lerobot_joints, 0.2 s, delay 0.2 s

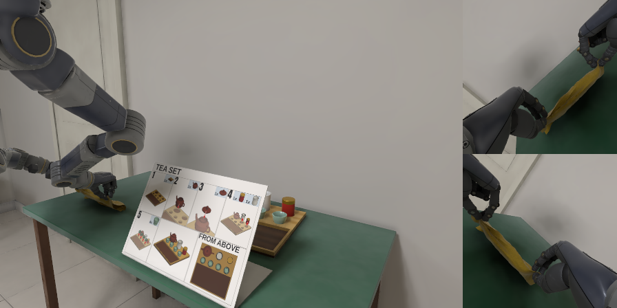R joints 0 49 -111 67 -15 -67 114, 510 71 74, 42 4 -91, 90 9 42, 0, tips 16 39 124, 24 52 125, 6 53 124, -10 43 56, -22 42 50. L joints -19 22 70 67 44 -68 -95, 546 266 73, 38 -20 -90, -80 42 -43, 0, tips 16 -41 123, 24 -53 125, 6 -52 124, -10 -43 56, -22 -42 51. Torso joints 709. Base. Camera -260 -769 470, 89 39 -22, 41 -91 0
{"right_j1.pos": -0.1, "right_j2.pos": 48.8, "right_j3.pos": -110.9, "right_j4.pos": 66.5, "right_j5.pos": -15.5, "right_j6.pos": -67.1, "right_j7.pos": 113.6, "right_grip.pos": 0, "right_thumb_x.pos": 16.0, "right_thumb_y.pos": 39.3, "right_thumb_z.pos": 123.6, "right_index_x.pos": 24.3, "right_index_y.pos": 52.1, "right_index_z.pos": 124.9, "right_middle_x.pos": 6.1, "right_middle_y.pos": 52.5, "right_middle_z.pos": 124.1, "right_ring_x.pos": -9.9, "right_ring_y.pos": 43.1, "right_ring_z.pos": 55.8, "right_little_x.pos": -21.8, "right_little_y.pos": 41.6, "right_little_z.pos": 50.5, "left_j1.pos": -18.8, "left_j2.pos": 22.0, "left_j3.pos": 69.6, "left_j4.pos": 67.0, "left_j5.pos": 44.4, "left_j6.pos": -67.7, "left_j7.pos": -94.6, "left_grip.pos": 0, "left_thumb_x.pos": 15.7, "left_thumb_y.pos": -41.3, "left_thumb_z.pos": 123.0, "left_index_x.pos": 23.8, "left_index_y.pos": -52.7, "left_index_z.pos": 125.4, "left_middle_x.pos": 5.8, "left_middle_y.pos": -51.9, "left_middle_z.pos": 124.2, "left_ring_x.pos": -9.9, "left_ring_y.pos": -42.6, "left_ring_z.pos": 56.1, "left_little_x.pos": -21.9, "left_little_y.pos": -42.1, "left_little_z.pos": 51.1, "t1.pos": 708.6, "forward.pos": 0.0, "left.pos": 0.0, "turn_left.pos": 0.0}

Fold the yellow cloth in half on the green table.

{"right_j1.pos": -7.0, "right_j2.pos": 40.8, "right_j3.pos": -112.4, "right_j4.pos": 61.2, "right_j5.pos": -22.9, "right_j6.pos": -73.2, "right_j7.pos": 121.9, "right_grip.pos": 0, "right_thumb_x.pos": 15.9, "right_thumb_y.pos": 47.0, "right_thumb_z.pos": 121.1, "right_index_x.pos": 22.7, "right_index_y.pos": 46.7, "right_index_z.pos": 122.8, "right_middle_x.pos": 5.9, "right_middle_y.pos": 49.1, "right_middle_z.pos": 122.3, "right_ring_x.pos": -10.1, "right_ring_y.pos": 43.3, "right_ring_z.pos": 55.7, "right_little_x.pos": -21.4, "right_little_y.pos": 41.7, "right_little_z.pos": 50.4, "left_j1.pos": -22.2, "left_j2.pos": 13.0, "left_j3.pos": 75.2, "left_j4.pos": 64.3, "left_j5.pos": 57.4, "left_j6.pos": -68.5, "left_j7.pos": -104.9, "left_grip.pos": 0, "left_thumb_x.pos": 15.9, "left_thumb_y.pos": -48.9, "left_thumb_z.pos": 120.2, "left_index_x.pos": 22.8, "left_index_y.pos": -47.9, "left_index_z.pos": 123.3, "left_middle_x.pos": 5.7, "left_middle_y.pos": -49.3, "left_middle_z.pos": 122.8, "left_ring_x.pos": -10.0, "left_ring_y.pos": -42.7, "left_ring_z.pos": 55.8, "left_little_x.pos": -21.4, "left_little_y.pos": -41.7, "left_little_z.pos": 51.2, "t1.pos": 708.0, "forward.pos": 0.0, "left.pos": 0.1, "turn_left.pos": 0.0}
